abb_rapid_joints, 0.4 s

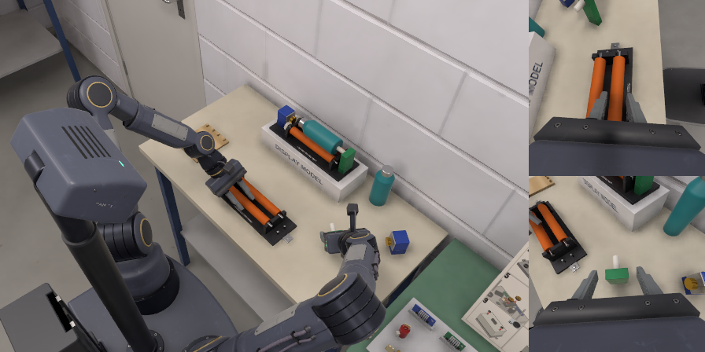R joints 8 35 13 104 24 23 97, 537 -73 87, 34 58 -74, 86 -50 0, 70. L joints 54 29 43 120 2 28 67, 419 192 56, 25 -59 -77, -96 -7 -26, 34. Torso joints 505. Base. Camera -47 -468 1176, 40 49 -78, 78 -63 1
T_ROB_R: MoveAbsJ [7.6,35.2,12.9,103.7,24.1,22.6,97.4], vmax, fine, tool0;
T_ROB_R: g_MoveTo 70.0;
T_ROB_L: MoveAbsJ [54.1,28.9,42.6,120.0,2.3,28.4,67.3], vmax, fine, tool0;
T_ROB_L: g_MoveTo 34.0;
Set_torso [504.6];
Set_base [0.0,0.0,0.0];

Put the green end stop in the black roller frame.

T_ROB_R: MoveAbsJ [9.2,40.8,14.5,102.9,24.8,18.6,94.0], vmax, fine, tool0;
T_ROB_L: MoveAbsJ [56.9,19.5,45.2,114.7,10.5,36.6,72.4], vmax, fine, tool0;
Set_base [0.1,-0.2,0.0];
